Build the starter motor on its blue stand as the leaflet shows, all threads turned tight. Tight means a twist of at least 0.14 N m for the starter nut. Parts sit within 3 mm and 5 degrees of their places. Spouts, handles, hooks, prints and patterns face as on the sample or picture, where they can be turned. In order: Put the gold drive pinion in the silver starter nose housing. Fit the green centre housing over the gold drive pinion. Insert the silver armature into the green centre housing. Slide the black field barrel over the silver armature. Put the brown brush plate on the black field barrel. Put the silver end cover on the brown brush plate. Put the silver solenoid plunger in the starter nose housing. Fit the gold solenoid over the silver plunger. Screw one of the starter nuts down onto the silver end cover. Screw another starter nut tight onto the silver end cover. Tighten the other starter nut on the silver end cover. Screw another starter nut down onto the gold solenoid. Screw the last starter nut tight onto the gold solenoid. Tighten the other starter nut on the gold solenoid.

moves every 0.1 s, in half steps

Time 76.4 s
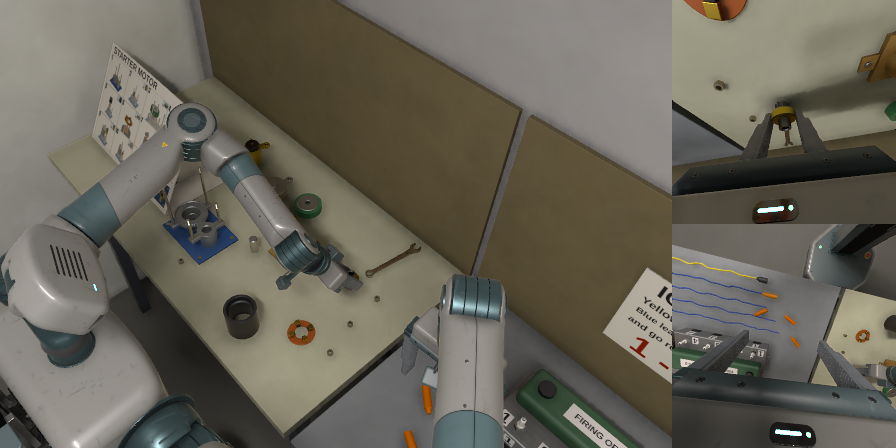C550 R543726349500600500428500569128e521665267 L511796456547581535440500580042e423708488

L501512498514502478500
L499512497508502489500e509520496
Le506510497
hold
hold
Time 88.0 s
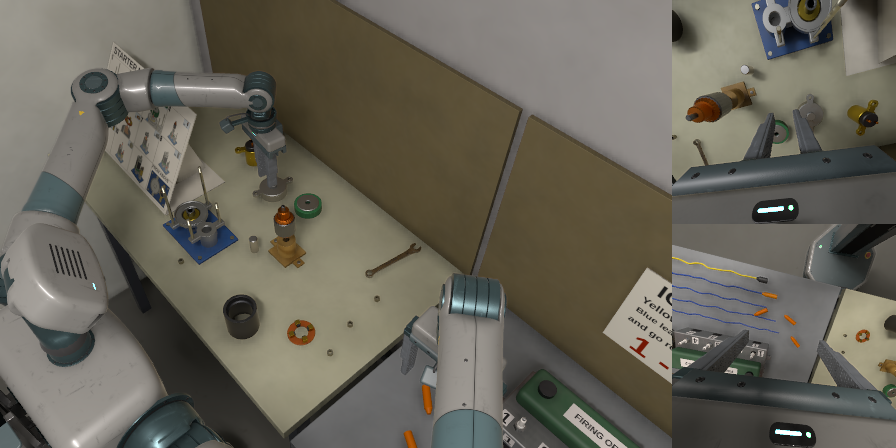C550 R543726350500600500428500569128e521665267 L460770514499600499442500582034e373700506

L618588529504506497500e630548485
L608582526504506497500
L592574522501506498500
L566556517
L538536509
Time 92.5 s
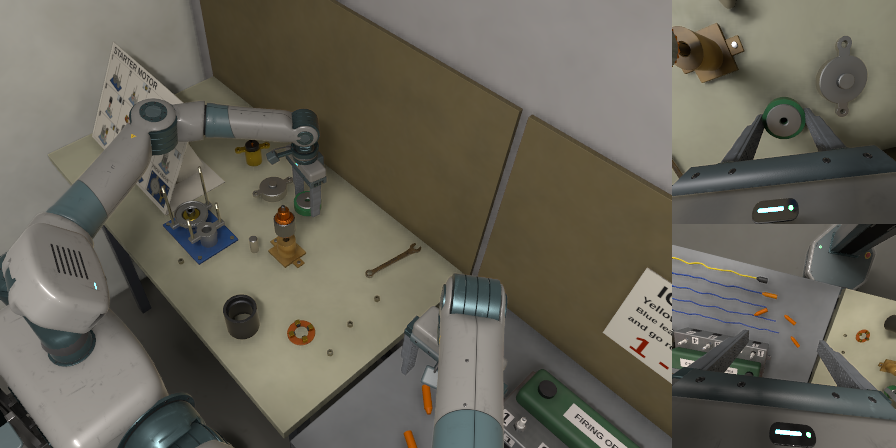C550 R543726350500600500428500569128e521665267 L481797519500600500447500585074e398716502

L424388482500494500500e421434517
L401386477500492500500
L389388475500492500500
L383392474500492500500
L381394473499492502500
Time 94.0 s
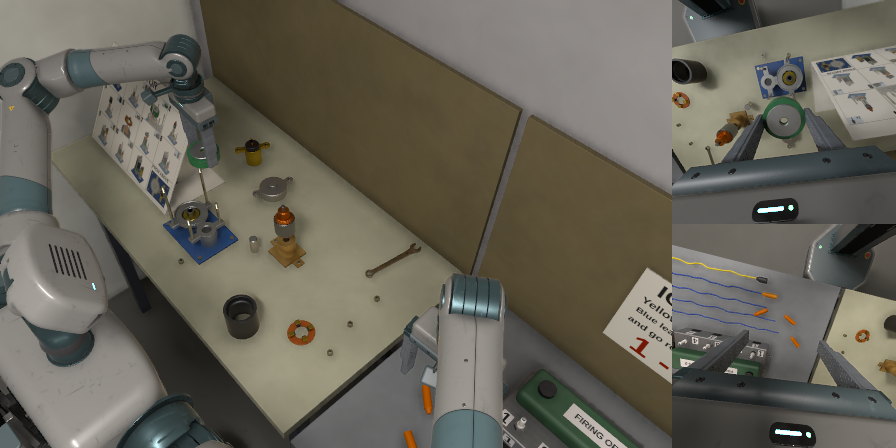C550 R543726350500600500428500569128e521665267 L420740505501600501435500576074e336691501

L400570476
L433610485500494500500e430560492
L463636489e460560499
L483644493499498502500e478554504
L493644496e487556507
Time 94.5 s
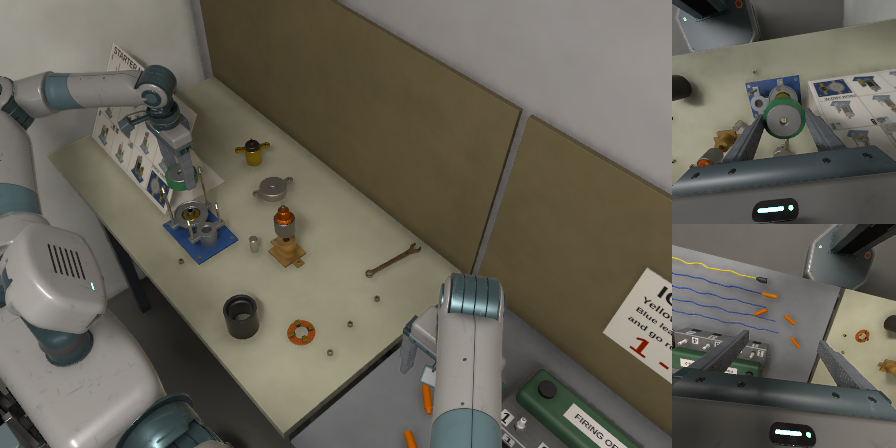C550 R543726350500600500428500569128e521665267 L407760502500600501433499574074e322702499

L497628496e496546507
L497608496e497536505
L497574496
L497542496
hold
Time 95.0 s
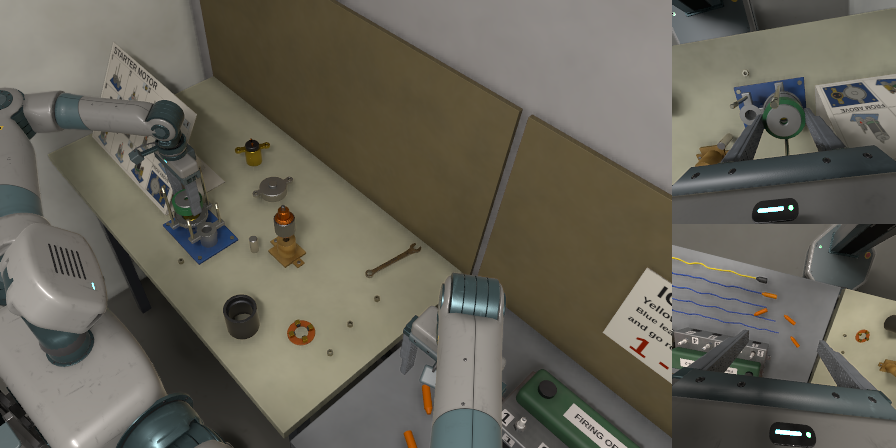C550 R543726350500600500428500569128e521665267 L407780502500600501433499574074e322709500

hold
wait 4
L501496498
hold
hold
hold
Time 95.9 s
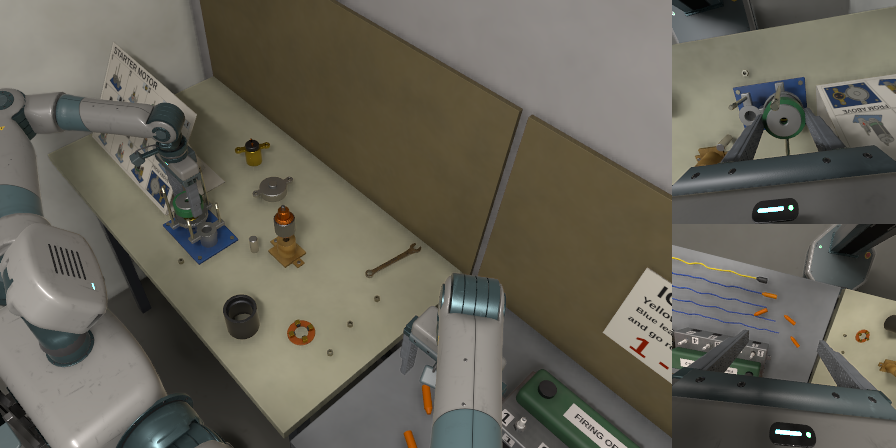C550 R543726350500600500428500569128e521665267 L407781502500600501433499574074e322709500

L501500498
L502506496498500499500
L500512496
L499518497
L499522497
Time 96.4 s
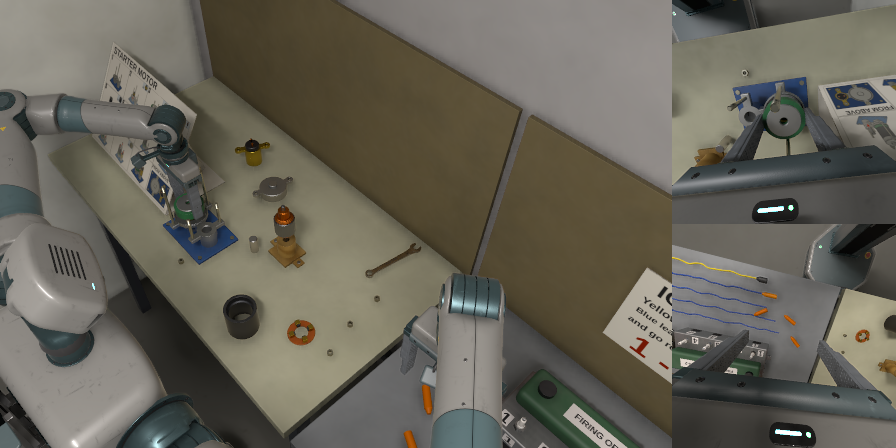C550 R543726350500600500428500569128e521665267 L407783502500600500433500574074e322710501

L499524497
L499520497
L498514499
L498508499
hold
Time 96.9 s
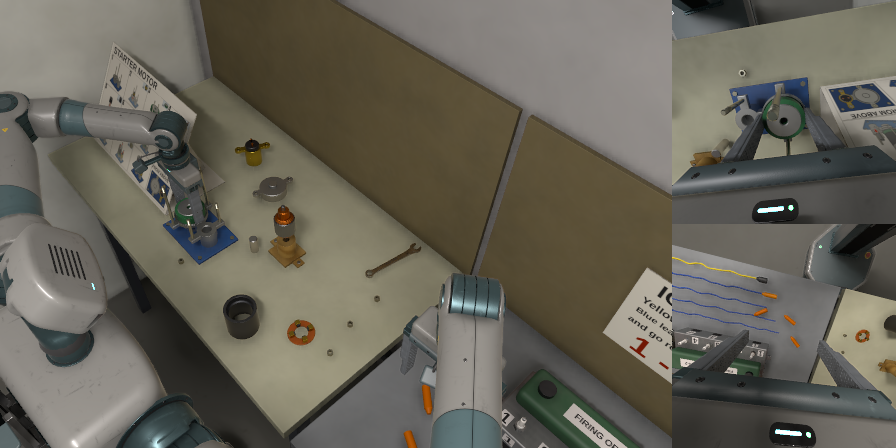C550 R543726350500600500428500569128e521665267 L407787502500600500433500574074e322712501

hold
hold
L499500497500500500516
hold
hold
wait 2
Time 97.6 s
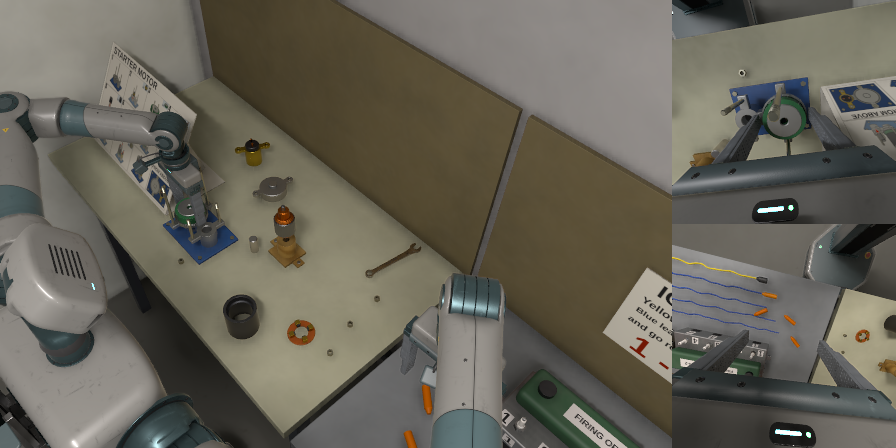C550 R543726350500600500428500569128e521665267 L407787501500600500433500574090e322712501

hold
L498482499
L498458499
L506426494
L516400483
L536392467e542448506
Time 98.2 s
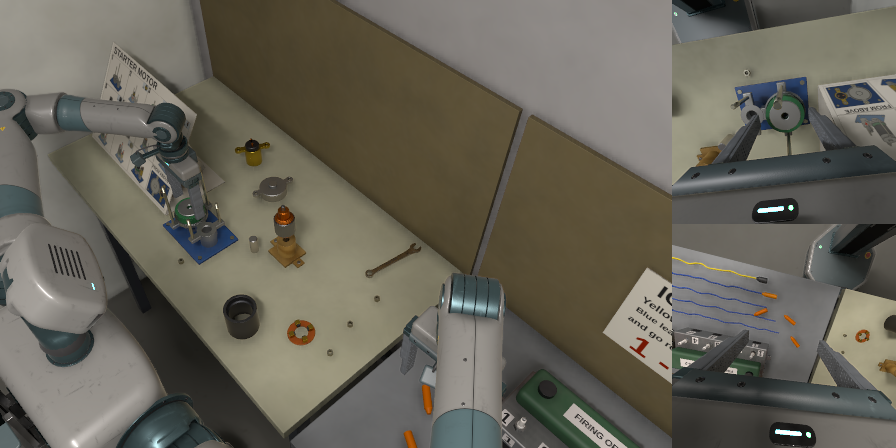C550 R543726350500600500428500569128e521665267 L408779501501600500433500574090e322709501

L559400448e566440512
L579412436e589434516
L594422430e608432514
L604426433
L608430437
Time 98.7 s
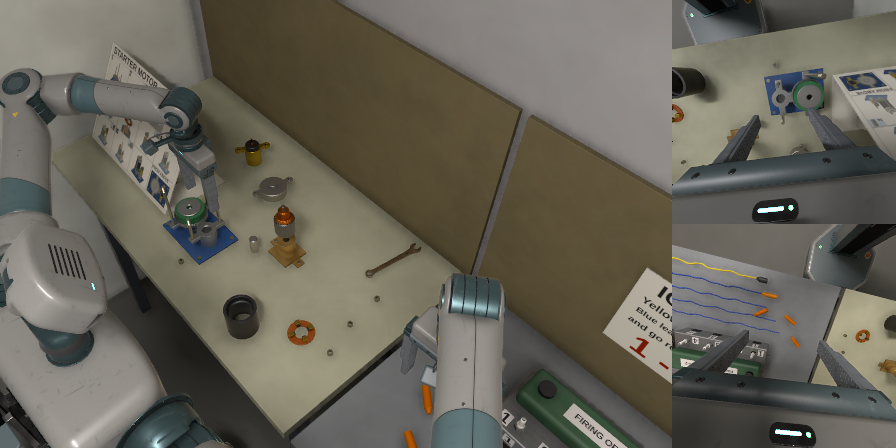C550 R543726350500600500428500569128e521665267 L420763492500600500433500574090e338697503

L613428445
L616428453
L618428461
L621430469e626446481
L623442477
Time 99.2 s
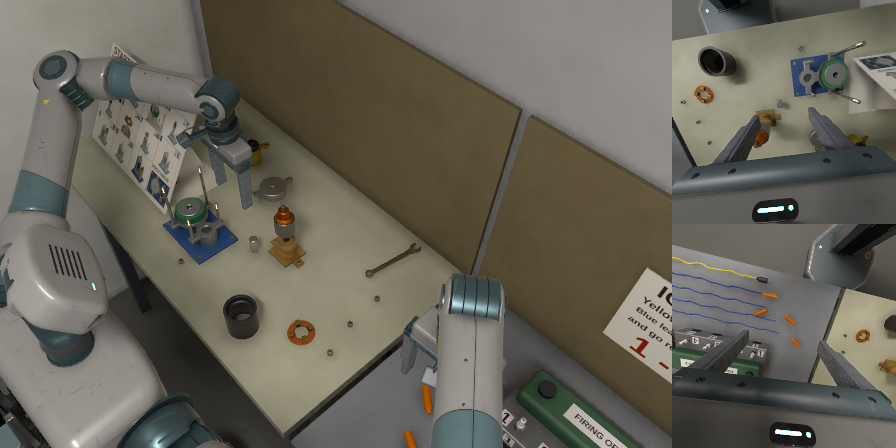C550 R543726350500600500428500569128e521665267 L442750482500600500433500574090e362686502

L626462485
L616490494
L596516499
L567526502
L538522502
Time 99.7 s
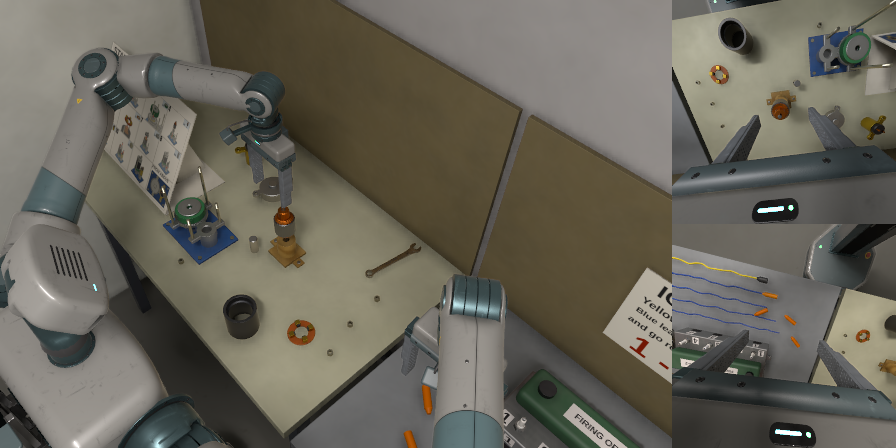C550 R543726349500600500428500569128e521665267 L466746480499600500433500574090e383683499

hold
hold
hold
hold
hold
hold
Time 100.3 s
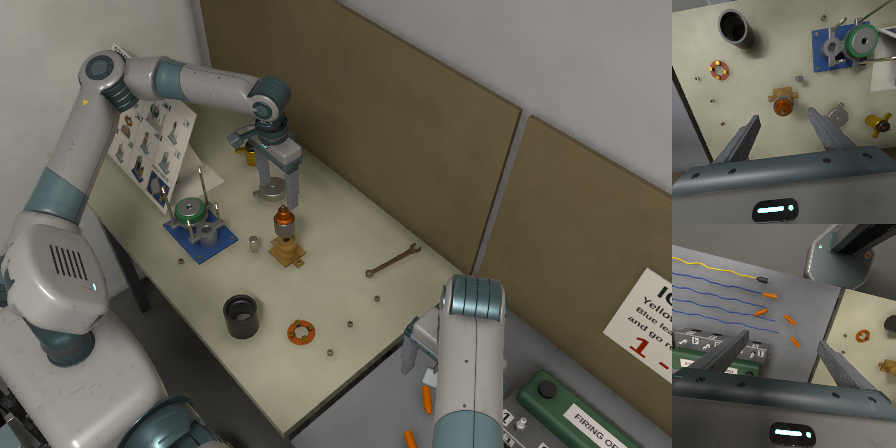C550 R543726349500600500428500569128e521665267 L468748480500600500433500574090e385684498

hold
L495498502
hold
hold
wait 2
L504526500500500500490
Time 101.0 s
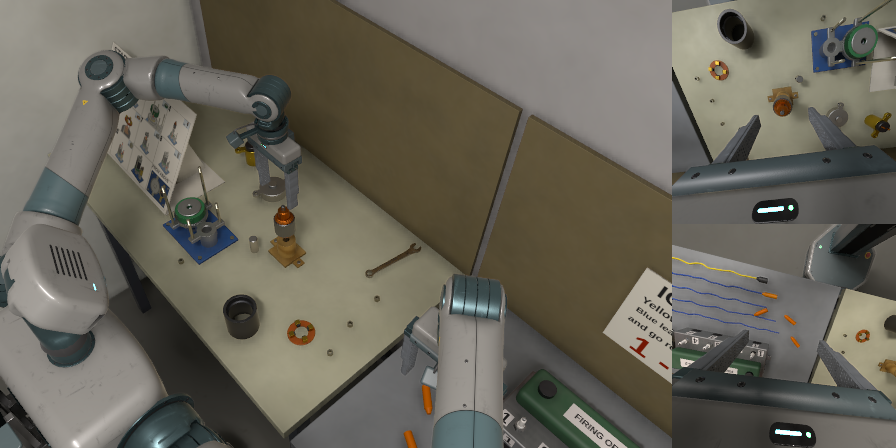C550 R543726349500600500428500569128e521665267 L468748481500600500433500574087e384684499

L511556501e517526507
L511594501e518544512
L508614502e517556516
L500620500e514560516
L497608501e510556515
